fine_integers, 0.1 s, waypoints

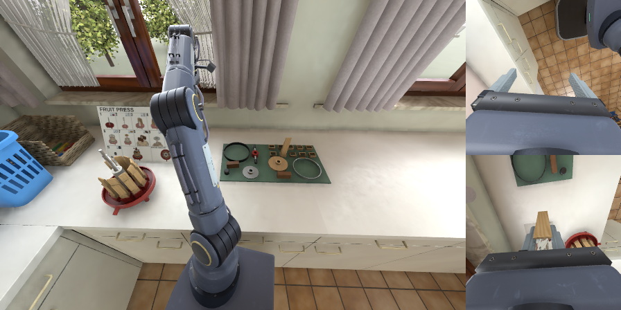R 271 -641 341, 0 -1 -100, -15 99 -1, 27. L 451 161 383, -1 0 -100, -97 26 1, 110. Base. Head -78 46. Camera -11 -80 663, 14 -68 -72, -98 -21 0
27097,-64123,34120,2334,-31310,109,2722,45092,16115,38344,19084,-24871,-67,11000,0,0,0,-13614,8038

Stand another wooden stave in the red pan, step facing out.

36076,-54958,36261,7260,-30569,36,10,45098,16120,38334,19150,-24825,-112,11000,93,17,0,-13548,8038
